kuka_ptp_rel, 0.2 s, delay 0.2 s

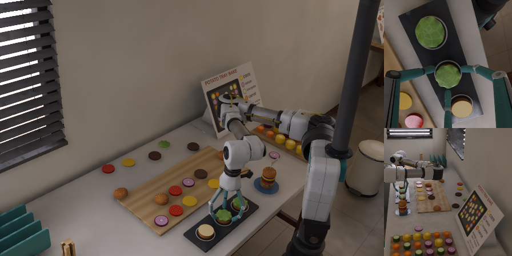R joints 90 19 -86 139 88 -96 18, 338 57 40, 0 0 -100, -21 98 0, 66, tips 0 -39 199, 34 19 199, -34 20 199. Torso joints 267. Base. Camera 253 1158 1113, 18 -82 -54, -96 -27 9

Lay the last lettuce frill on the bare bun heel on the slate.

PTP_REL {A1 1.43, A2 5.24, A3 2.84, A4 -1.02, A5 3.20, A6 -1.04, A7 -5.98}
GRIP(65.7)
